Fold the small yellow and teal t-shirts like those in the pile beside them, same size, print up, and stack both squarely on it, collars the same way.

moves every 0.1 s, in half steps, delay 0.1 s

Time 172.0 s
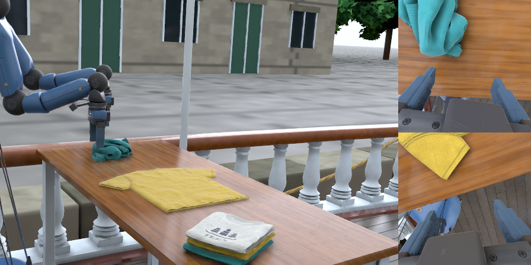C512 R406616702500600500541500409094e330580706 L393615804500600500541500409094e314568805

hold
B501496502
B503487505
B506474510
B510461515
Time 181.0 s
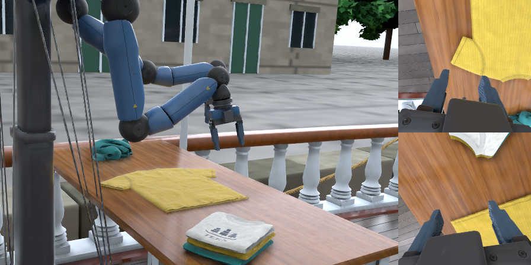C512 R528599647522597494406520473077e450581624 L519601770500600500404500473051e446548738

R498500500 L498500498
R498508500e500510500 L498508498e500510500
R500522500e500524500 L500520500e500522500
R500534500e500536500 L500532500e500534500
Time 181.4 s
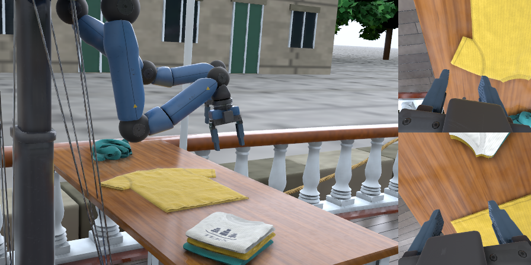C512 R527600647522597494406520473077e450582624 L519602770500600500404500473051e446549738

R502540500e500540500 L502542502e500540500
R500548500e496542498 L500552500e500542500
R500548500e496542498 L500548500e500540500
R498544500e496540500 L498544500e500540500
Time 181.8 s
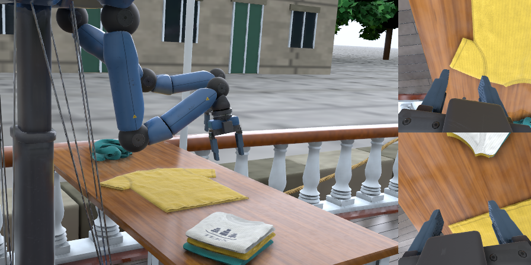C512 R528609647522597494406520473077e450590624 L519612770500600500404500473051e446557738

R498538500e500540500 L498538500e500540500
R500538500e500540500 L500538500e500540500
R500540500e500540500 L500538500e500540500
R500538500e500540500 L500538500e500540500
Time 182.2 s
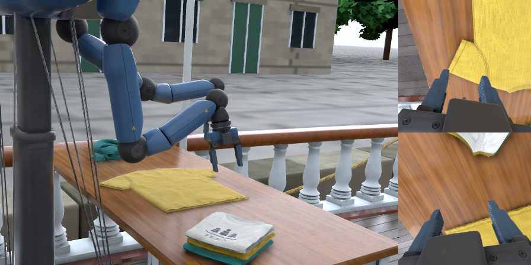C512 R528619647522597494406520473077e449599624 L519621770500600500404500473051e446566739

R500538500e500540500 L500538500e500540500
R500540500e500540500 L500540500e500540500
R500538500e500540500 L500538498e500540500
R500536500e500540500 L500536498e500540500
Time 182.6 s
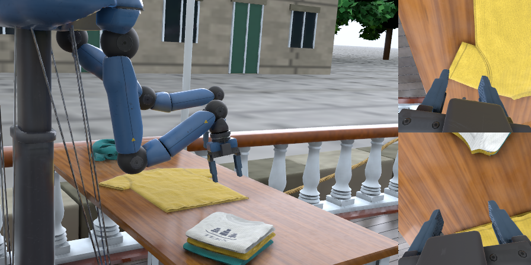C512 R528628647522597494406520473077e449608624 L519630770500600500404500473051e446575739

R500536500e500540500 L500536500e500540500
R498538500e500540500 L500540500e500540500
R500540500e498540500 L500540500e500540500
R500540500e498540500 L498540500e500540500
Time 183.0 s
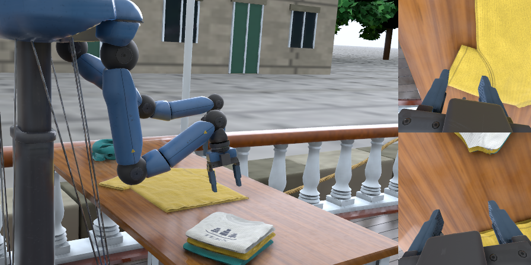C512 R528636647522597494406520473077e450617624 L519639770500600500404500473051e446584738

R500538500e500540500 L498538500e500540500
R498532500e502540500 L500532500e500540500
R500524500e506538502 L500524500e502538500
R500514500e504524502 L500512500e500522500
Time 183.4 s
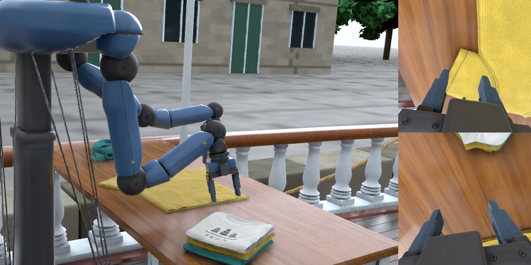C512 R528645647522597494406520473077e450626624 L519647770500600500404500473051e446592738

hold
hold
hold
hold
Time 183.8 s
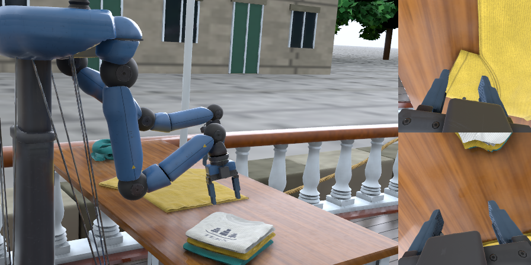C512 R528647648522597494406520473077e450629624 L519648770500600500404500473051e446595739

hold
R513506533502494504493 L500504504500506500497
R525510566501490508486 L499506508500510500500
R530510579501488508500 L499506510500512500500
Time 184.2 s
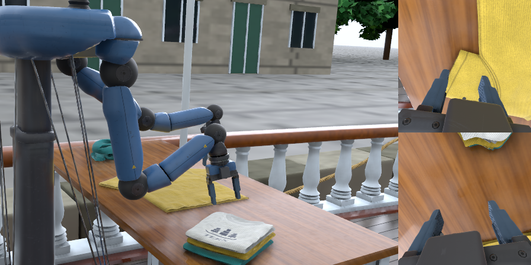C512 R529647650521598495406519471077e452628625 L519649771500600500403500474051e446595739

R530510579501488510479 L499506510500512500500
R528506576501488510500 L499506510500510500495
R526504576501488510485 L499506508500510500493
R526506576503488510500 L497506508500512500500
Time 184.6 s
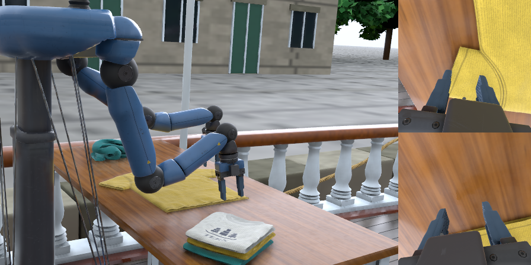C512 R535649668514599496408512463056e464625634 L519650773500600500402500483043e446594740

R528506576503486510493 L497506510500512500500
R528506576501486510500 L497506510500512500500
R528508578501488510493 L499506508500512500495
R528508576503488508500 L499506508500510500500
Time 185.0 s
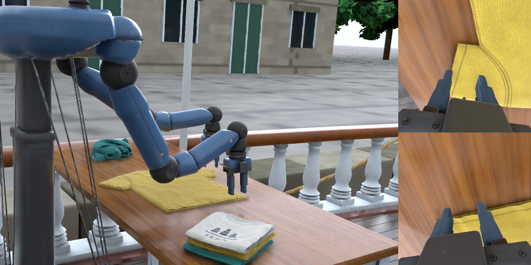C512 R541651685506600498411505454043e475618644 L519651775500600500400500492041e446594741

R525506570503488508500 L499504508500510500500
R515502543
hold
hold
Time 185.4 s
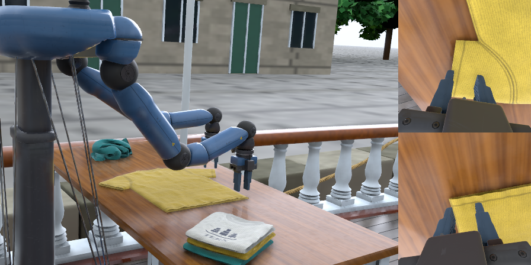C512 R547652699500600499415500447036e483610653 L519653776500600500400500499036e447593742

hold
hold
hold
R500512502 L498512502
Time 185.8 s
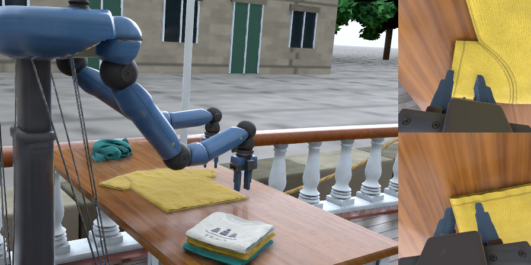C512 R546652699500600500415500447036e483610652 L519652776500600500400500499036e447593742

R502522502 L498522502
R502526500 L498524500
R500524500500500502500 L498520500
R500516500 L500514500
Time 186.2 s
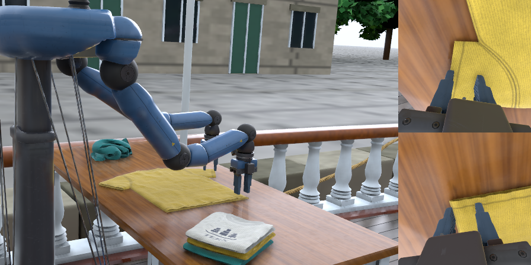C512 R547656699500600500415500447036e483610652 L518656776500600500400500499036e446593742

R500504500
hold
hold
hold
hold
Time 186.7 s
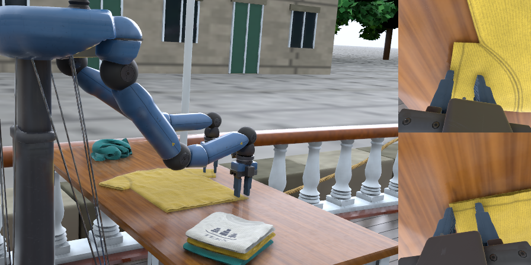C512 R547658699499600500415499447036e483610652 L518658776500600500400500499036e447593742

R500500500 L498500500
R500502500 L498504500
R500504500 L500506500
L500506500
L500504500
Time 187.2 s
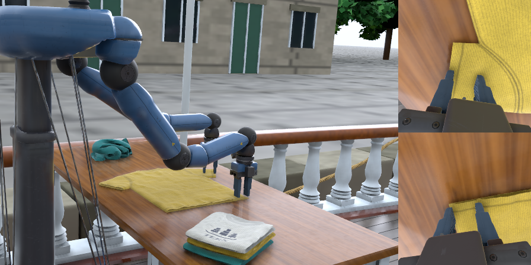C512 R547659699500600500415500447036e483610652 L518659776500600500400500499036e447593742

R498502500 L500506500
R498504500 L500506500
L500506500
R500502498 L498506500
